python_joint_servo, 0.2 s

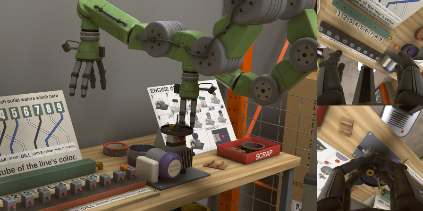R joints 10 -27 59 81 119 149 -2, 417 -260 192, 0 -1 -100, -35 94 -1, 20, tips 18 -19 146, 18 17 146, -18 17 146, -18 -19 147. L joints -15 34 52 24 125 141 -122, 628 51 329, 0 0 -100, 14 -99 0, 126, tips 18 74 147, 18 -74 147, -18 -74 147, -18 74 147. Torso joints 843. Base. Camera -259 1416 635, 42 -88 -21, -90 -44 5
right.servo_j([0.178, -0.464, 1.025, 1.419, 2.069, 2.599, -0.027])
right.gripper.move(0.020)
right.move_thumb(0.018, -0.019, 0.146)
right.move_index(0.018, 0.017, 0.146)
right.move_middle(-0.018, 0.017, 0.146)
right.move_ring(-0.018, -0.019, 0.147)
left.servo_j([-0.263, 0.595, 0.902, 0.417, 2.182, 2.462, -2.122])
left.gripper.move(0.126)
left.move_thumb(0.018, 0.074, 0.147)
left.move_index(0.018, -0.074, 0.147)
left.move_middle(-0.018, -0.074, 0.147)
left.move_ring(-0.018, 0.074, 0.147)
torso.move(0.843)
base.move(0.000, 0.000, 0.000)

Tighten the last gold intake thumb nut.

right.servo_j([0.197, -0.485, 1.103, 1.331, 2.122, 2.541, -0.407])
right.gripper.move(0.023)
right.move_thumb(0.018, -0.020, 0.147)
right.move_index(0.018, 0.019, 0.146)
right.move_middle(-0.018, 0.021, 0.146)
right.move_ring(-0.018, -0.020, 0.147)
left.servo_j([-0.263, 0.593, 0.904, 0.417, 2.182, 2.463, -2.123])
base.move(0.000, 0.000, -0.001)
